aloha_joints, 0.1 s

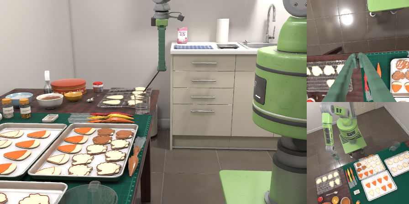R joints 32 40 99 -7 37 -29, 561 -339 245, 1 -9 -100, -4 99 -9, 2. Torso joints 102. Camera 487 1159 517, 7 -96 -28, -100 -7 -1
[0.563, 0.702, 1.734, -0.124, 0.654, -0.506, 0.02, 0.102]

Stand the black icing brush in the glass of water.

[0.609, 0.776, 1.549, -0.096, 0.871, -0.518, 0.00, 0.102]
